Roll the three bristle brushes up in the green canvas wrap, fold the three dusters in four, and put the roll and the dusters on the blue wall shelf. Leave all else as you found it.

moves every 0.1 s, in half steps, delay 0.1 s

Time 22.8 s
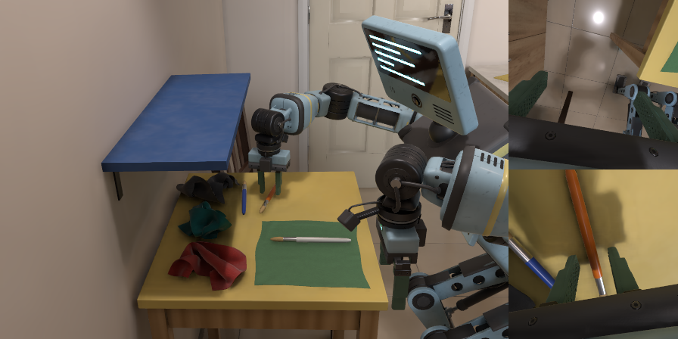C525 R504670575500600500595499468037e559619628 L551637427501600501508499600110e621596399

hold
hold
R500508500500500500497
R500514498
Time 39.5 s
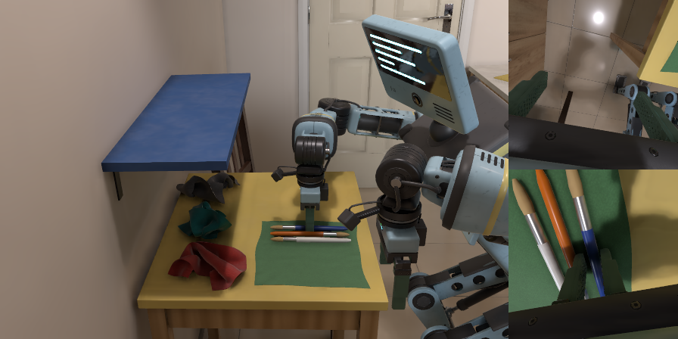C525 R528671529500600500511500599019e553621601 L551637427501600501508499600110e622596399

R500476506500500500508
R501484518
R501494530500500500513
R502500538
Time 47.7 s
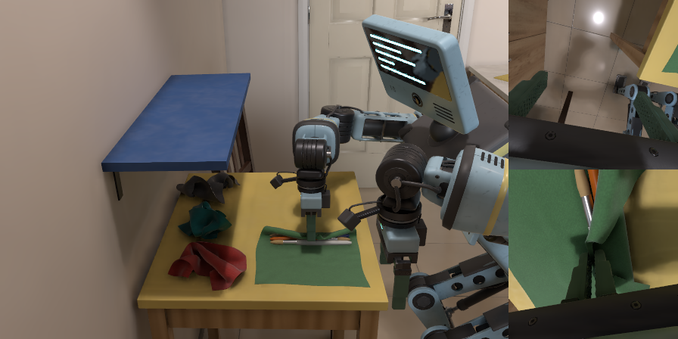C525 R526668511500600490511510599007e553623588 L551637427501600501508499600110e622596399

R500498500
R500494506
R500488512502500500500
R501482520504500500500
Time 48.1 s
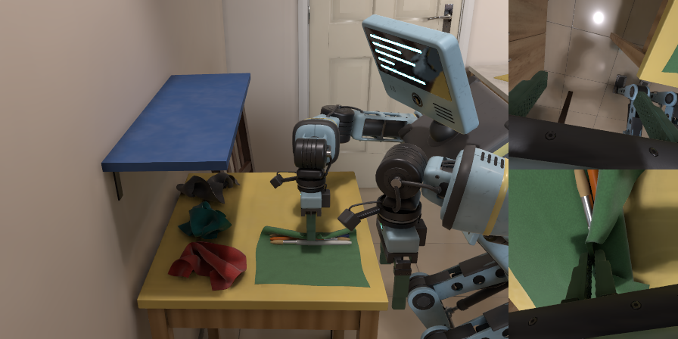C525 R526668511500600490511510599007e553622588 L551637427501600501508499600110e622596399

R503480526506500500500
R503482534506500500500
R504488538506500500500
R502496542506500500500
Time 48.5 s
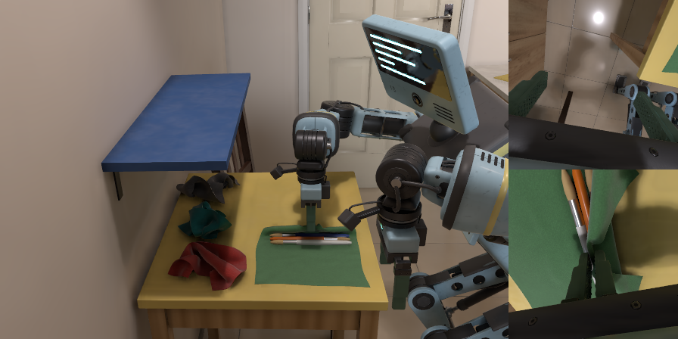C525 R527663518500600494511506599007e553619593 L551637427501600501508499600110e622596399

R502504544506500500500
R504512542
R504516540504500500500
R501520536
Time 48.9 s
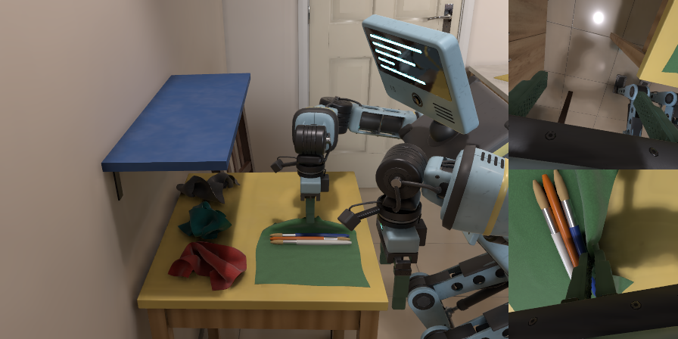C525 R528665527500600497511503599007e553620601 L551637427501600501508499600110e622596399

R501524532e501504532
R501526526
R501526520
R500522512
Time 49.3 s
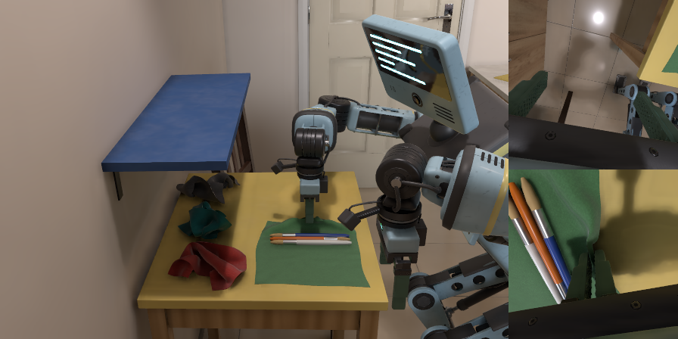C525 R528670533500600498511502599007e553622607 L551637427501600501508499600110e622596399

R500514508
R500506504
hold
hold
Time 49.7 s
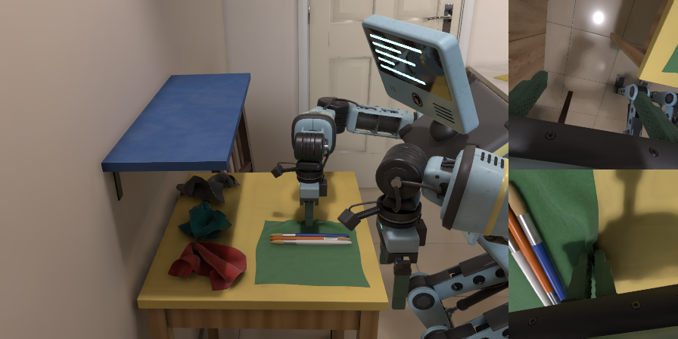C525 R528672534500600498511502599007e553623608 L551637427501600501508499600110e622596399

hold
R500500506500500500511
R501500514500500500528
R501500518
R503500516
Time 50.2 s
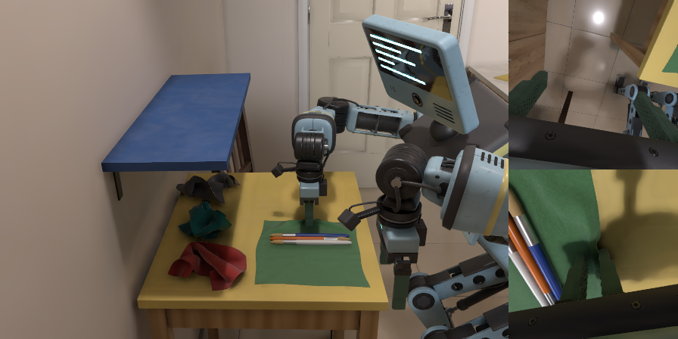C525 R528672536500600498511502599030e553623610 L551637427501600501508499600110e622596399

hold
hold
R500500500
hold
R500498500500500500503
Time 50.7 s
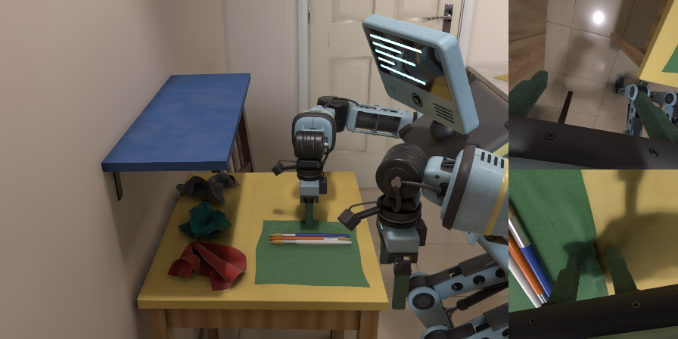C525 R528672538500600498511502599035e553623611 L551637427501600501508499600110e622596399

R502486502
R508474502500500500504
R516466501
R524466499
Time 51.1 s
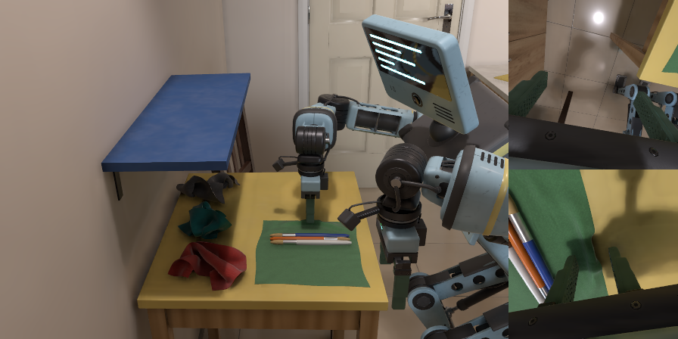C525 R530669538500600499511501599039e554622612 L551637427501600501508499600110e622596399

R534478499
R544492496
R554498494
R560500490
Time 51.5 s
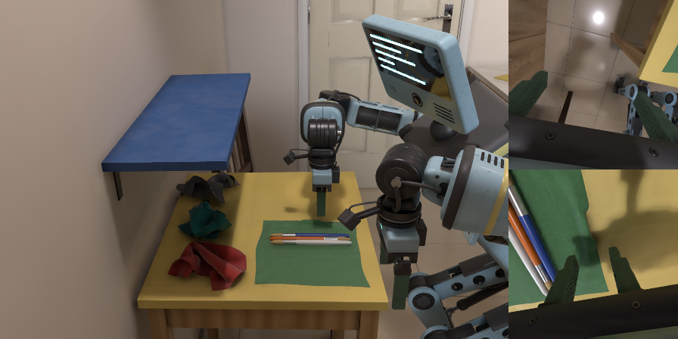C525 R539665537500600498511502599039e555619613 L551637427501600501508499600110e622596399

R560500490
R556500490
R544500490e502488496
R530500493
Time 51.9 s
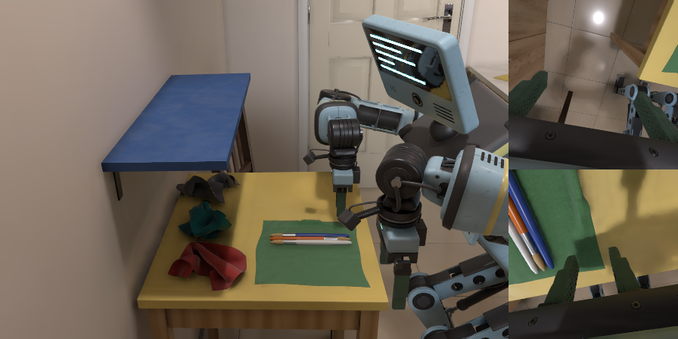C525 R551665535500600499511501599039e555618613 L551637427501600501508499600110e622596399

R516500495
hold
hold
hold
L490502512500500500496
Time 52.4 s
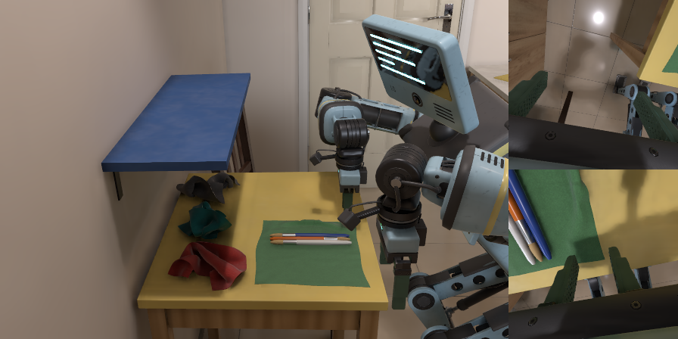C525 R553665535500600499511501599039e555617612 L551637427501600501508499600110e622596399

L481504527500500500489
L470506541
L462508554500500500492
L455510564
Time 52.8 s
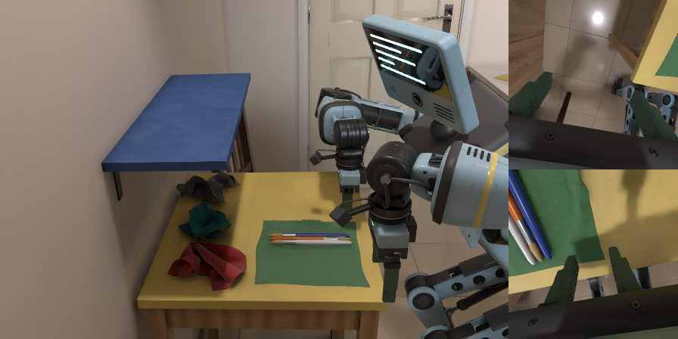C525 R553665535500600499511501599039e555617612 L548638432501600501508499600099e617591401

L451512572500500502491
L451512576
L453514576500500502491
L453514576e433488539
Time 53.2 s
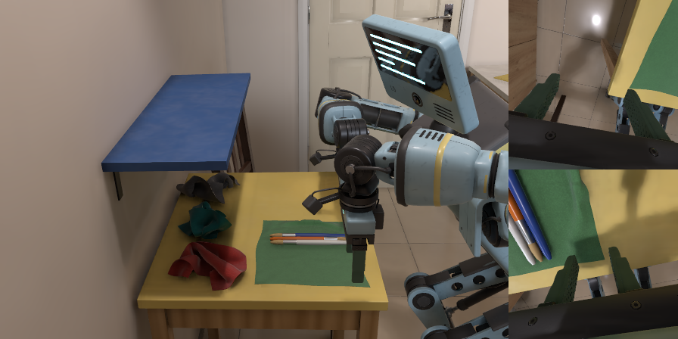C525 R553665535500600499511501599039e555617612 L536640449501600500508500600075e602580414

L455514576502500502491e427508529
L457516576e429514527
R500500500 L459516578500500502494e427518531
L463516580e425524531
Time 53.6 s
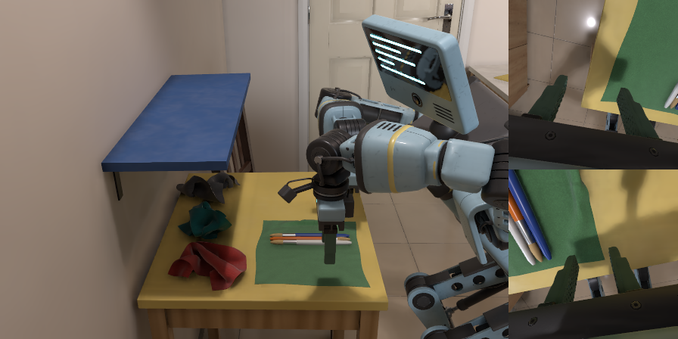C525 R553665535500600499511501599039e555617612 L528643463500600500508500600064e591581419

L467516573e431528529
L478510545e459520518
L493504516
hold
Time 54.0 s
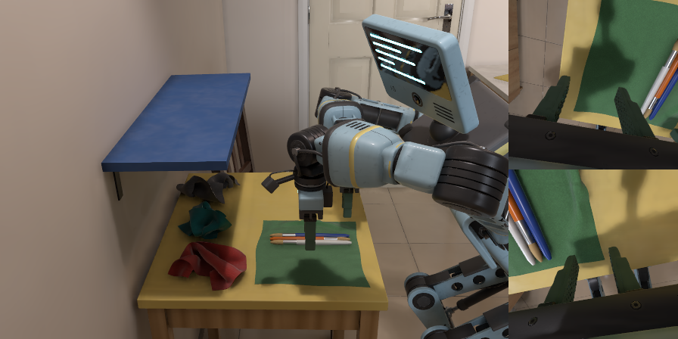C525 R552665535500600499511501599039e555617612 L521646478500600499508501600058e577586425

hold
hold
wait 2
L500498498
L500496494500498500500
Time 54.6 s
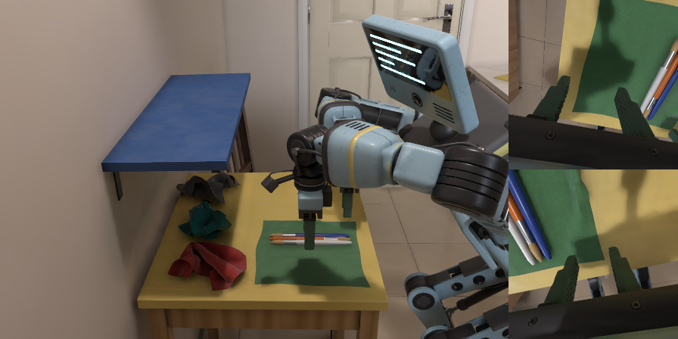C525 R553665535500600499511501599039e555617612 L521646478500600500508500600058e577586425

L500494488502496502500
L499490484502496504500
L499488480500496504500e518494489
L501484474500494504500e522492489
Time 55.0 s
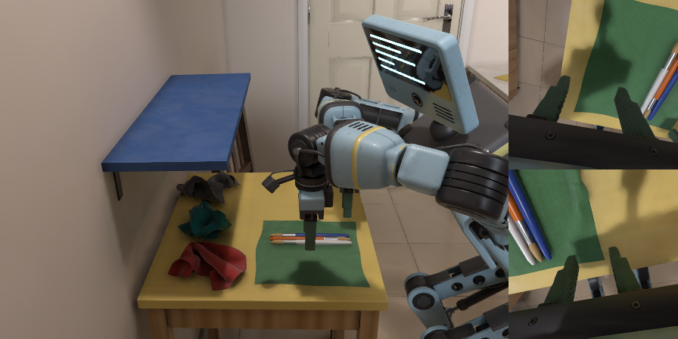C525 R553665535500600499511501599039e555617612 L521645476498600501506499600058e579587423

L501482470502492504500e525494485
L503480468502492506500e529496481
R500500500 L503478464502492506500e531496479
L504476460504490506500e535498477
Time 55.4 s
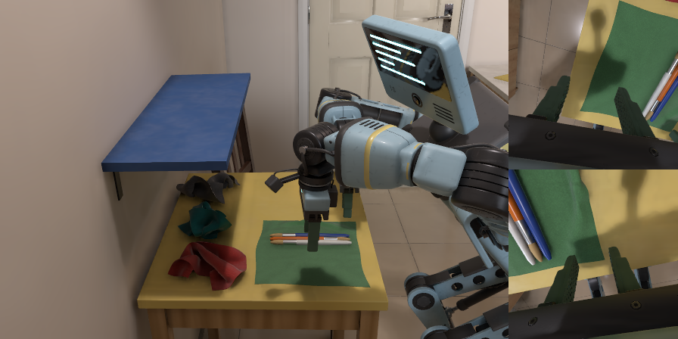C525 R553665535500600499511501599039e555617612 L522641469494600502500498600058e586585418

L506476458506490508500e539500474
L508476456506490508500e543502472
L510476454506488508500e543504472
L512476453506488510500e545508470
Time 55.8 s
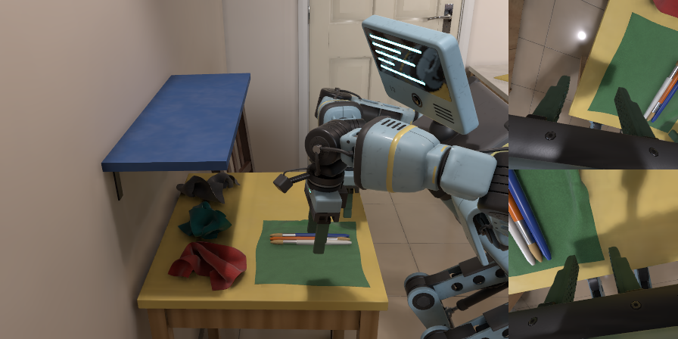C525 R553665535500600499511501599039e555617612 L523636461489599505494494600058e592585414

L514478453508488510500e547512468
L516480453510490510500e549516468
L516482453512490508500e549520468
L518484455512490508500e547524468
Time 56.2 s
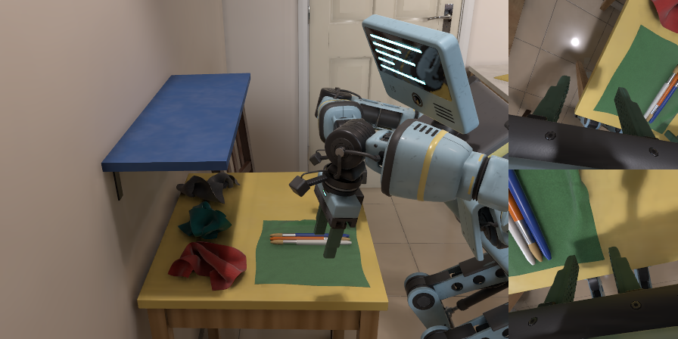C525 R553665535500600498511502599039e555617612 L526631449481597512485485598058e605589405

L518486459514490509500e547530468
L519490463514492509500e545536468
L519494467516494509500e541540470
L517496471516496509500e537544473
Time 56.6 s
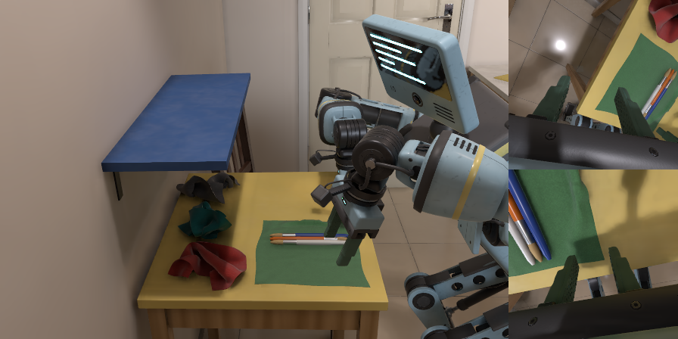C525 R553665535500600498511501599039e555617612 L530628442474595519480475595058e612594400

L517498477518496509500e531550473
L513500483518498509500e525552475
L510500490518502509500e519554477
L504502496520504511500e511556480
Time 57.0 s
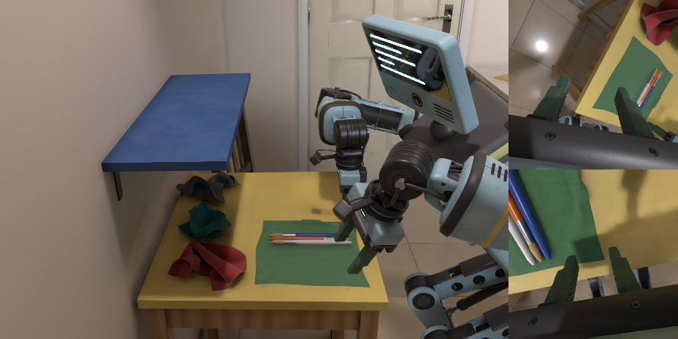C525 R553665535500600498511502599039e555617612 L533628437466589531480461590058e619605394

L500500502521506513500
L496496508519508513500e497560484
L493494514517510513500
L491492522517510515500e484550493
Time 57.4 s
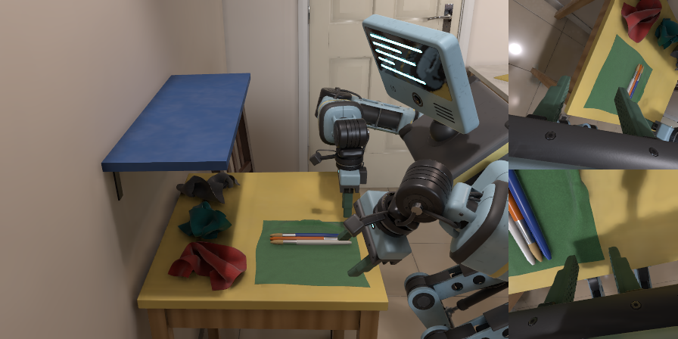C525 R553665535500600499511501599039e555617612 L533627437460579547490445583058e620621390

L489490530515512515500e474550495
L487486537515516515500e466548495
L486482543513518516500e460544502
L482476547513518518500e454538504
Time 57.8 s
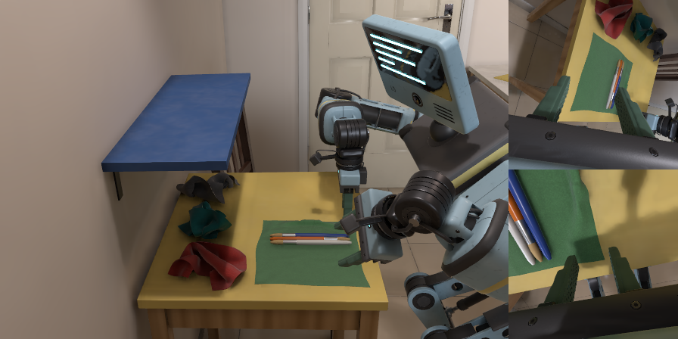C525 R553665535500600499511501599039e555617612 L531625443457569558502437577058e615629389

Re498498500 L480472549511516518500e450530508
L476464549511516518500e444522510
L470456549509514520500e443514514
L466456551507512520500e439508518
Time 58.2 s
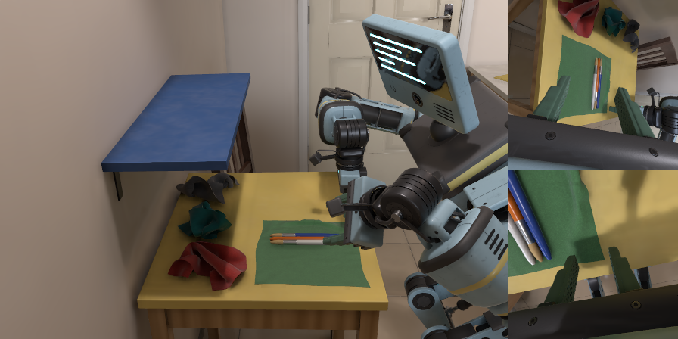C525 R553665535500600499511501599039e555617612 L526618455457557570523432570058e601636392

L464468555504510512500e435502523
L465494563500512500500e429496529
L467526573493512486500e429492533
L473550573487510476500e431488537
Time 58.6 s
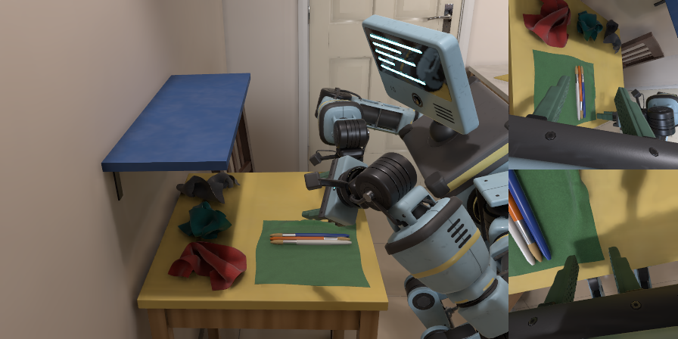C525 R553665535500600499511501599039e555617612 L519613466459553574532432566058e590636396

L483562569481510471500e435486539
L489564565477508471500e440482540
L492562558473506473500e444480542
L496558552471504477500e450476542
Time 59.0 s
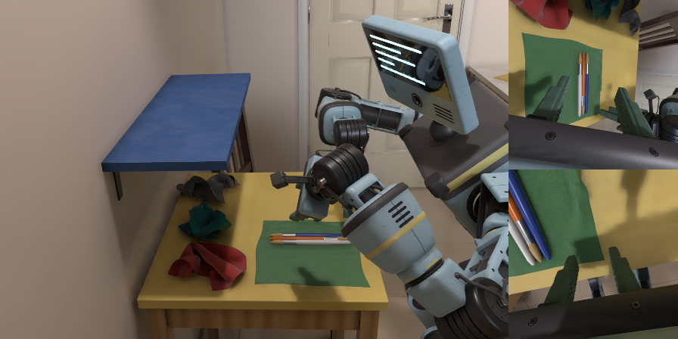C525 R552665535500600499511501599039e555617612 L515625481476569569524436573058e576633404

L500554546469504479500e458474540
L502548540469502483500e462472540
L501542534469500485500e464470541
L503538526469500487500e468474539
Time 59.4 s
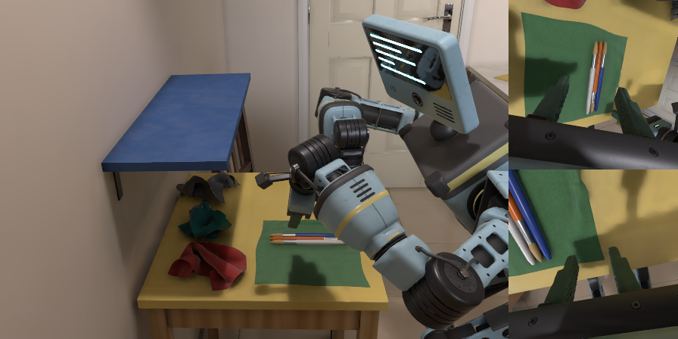C525 R553665535500600499511501599039e555617612 L515637491490585552517450585058e566628413

L503534520470498489500e472470539
L501530516472498491500e475474537
L500522512472498493500e479468535
L502524508474496495500e483474533
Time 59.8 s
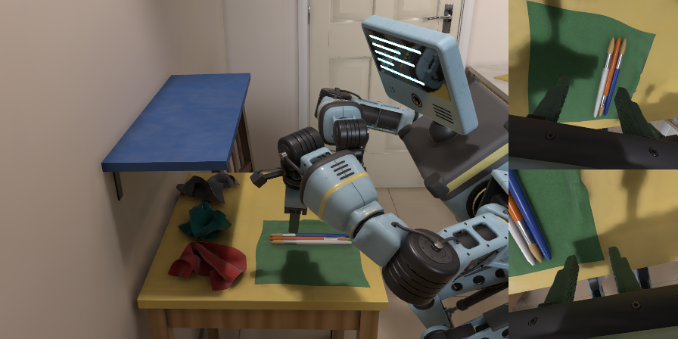C525 R553665535500600499511501599039e555617612 L515645496498596529513471595058e559620423

L500520504476496497500e487476529
L500514502478496499500e489476526
L500510500480496499500e491478524
L500508500484498499500e491484522
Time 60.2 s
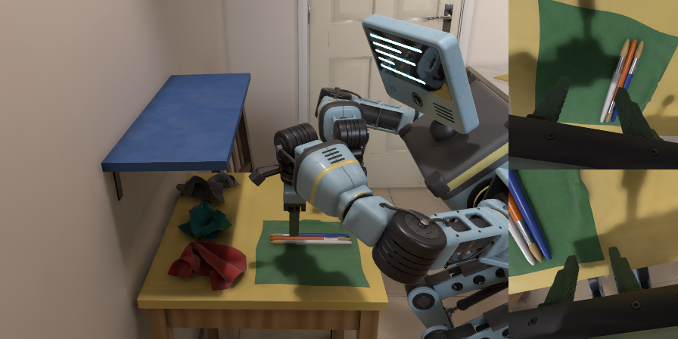C525 R553665535500600499511501599039e555617612 L515649497500599511510489599058e556615429

L500506498486498499500e495486516
L500504498488498500500
L500504498492498500500
L500504500496498500500
